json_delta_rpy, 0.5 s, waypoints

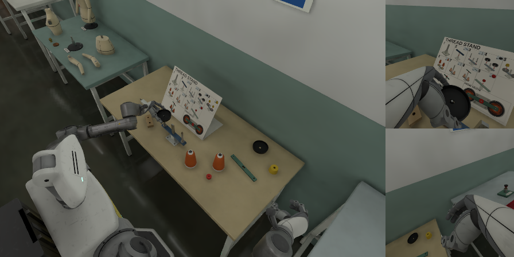R 561 -432 394, 51 57 -64, 74 -67 0, 40, tips 14 23 134, 25 78 136, 7 79 135, -11 43 71. L 641 383 157, 47 -49 -73, -72 -70 1, 60, tips 10 1 134, 16 -101 136, 7 -48 68, -11 -47 60. Base. Camera 113 -458 1192, 43 47 -77, 73 -68 0

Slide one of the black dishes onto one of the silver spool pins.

{"right": {"position": {"x": 0.1, "y": 0.0, "z": -0.1}, "thumb": {"thumb_x": -0.3, "thumb_y": 0.1, "thumb_z": 0.0}, "index": {"index_x": 0.2, "index_y": 0.0, "index_z": -0.9}, "middle": {"middle_x": 0.0, "middle_y": 0.1, "middle_z": 0.0}, "ring": {"ring_x": 0.0, "ring_y": 0.2, "ring_z": -0.3}}, "left": {"position": {"x": -0.8, "y": -0.2, "z": -62.2}, "rotation": {"roll": 0.0, "pitch": 0.0, "yaw": 0.1}, "grip": 0.43, "thumb": {"thumb_x": 0.0, "thumb_y": -18.5, "thumb_z": 1.0}, "index": {"index_x": 0.0, "index_y": 17.0, "index_z": 1.0}, "middle": {"middle_x": 0.0, "middle_y": 0.0, "middle_z": 0.4}, "ring": {"ring_x": 0.0, "ring_y": 0.6, "ring_z": 0.4}}, "base": {"forward": 0.0, "left": 0.1, "turn_left": 0.0}}
